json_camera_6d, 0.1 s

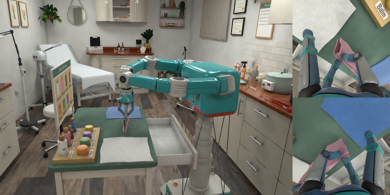R -130 37 1515, -3 96 29, 100 0 9, 3, tips 0 -8 121, 75 0 122, 0 8 119, -76 0 121. L -116 97 1315, -3 95 30, -100 -1 -8, 2, tips 0 9 121, 85 0 118, 0 -7 119, -76 0 122. Base. Camera 1426, 2 -96 -29
{"right": {"position": [-0.130, 0.037, 1.515], "rotation": [-0.083, -0.289, 0.954, 0.996, 0.001, 0.087], "gripper": 0.003, "thumb": [0.000, -0.008, 0.121], "index": [0.075, 0.000, 0.122], "middle": [0.000, 0.008, 0.119], "ring": [-0.076, 0.000, 0.121]}, "left": {"position": [-0.116, 0.097, 1.315], "rotation": [0.077, 0.300, -0.951, -0.997, -0.007, -0.083], "gripper": 0.002, "thumb": [0.000, 0.009, 0.121], "index": [0.085, 0.000, 0.118], "middle": [0.000, -0.007, 0.119], "ring": [-0.076, 0.000, 0.122]}, "base": [0.000, 0.000, 0.000]}

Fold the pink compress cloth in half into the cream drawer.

{"right": {"position": [-0.102, 0.036, 1.518], "rotation": [-0.094, -0.289, 0.953, 0.995, 0.015, 0.102], "gripper": 0.000, "thumb": [0.000, 0.011, 0.108], "index": [0.075, 0.000, 0.122], "middle": [0.000, -0.016, 0.101], "ring": [-0.076, 0.000, 0.121]}, "left": {"position": [-0.087, 0.097, 1.316], "rotation": [0.086, 0.300, -0.950, -0.995, -0.014, -0.095], "gripper": 0.000, "thumb": [0.000, -0.009, 0.108], "index": [0.085, 0.000, 0.118], "middle": [0.000, 0.016, 0.101], "ring": [-0.076, 0.000, 0.122]}, "base": [0.000, 0.000, 0.000]}
